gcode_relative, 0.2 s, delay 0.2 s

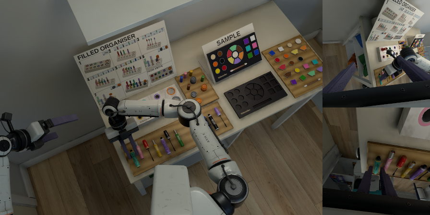R 416 -89 49, -56 13 -82, -22 -98 -1, 23. L 607 65 262, 9 -67 -74, -21 -74 64, 128. Base. Camera 105 -12 1284, 30 -23 -92, -62 -78 -1

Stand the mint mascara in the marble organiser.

T1 G91 G1 X0.3 Y-0.2 Z-9.0
